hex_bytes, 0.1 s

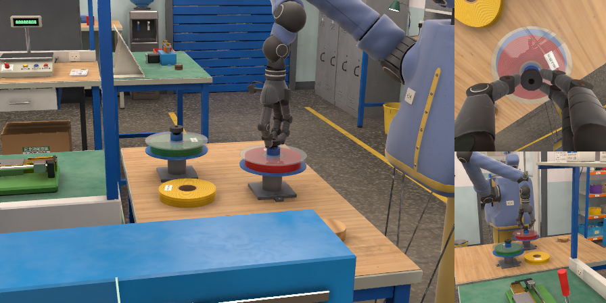R 143 506 1753, 0 100 0, 53 0 85, 34, tips 0 -28 177, 15 28 178, -15 28 178. Camera 676, 0 30 95, 100 -1 0

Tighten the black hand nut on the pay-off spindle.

80B7FE80280580CA4CE00800800800800800800800800800
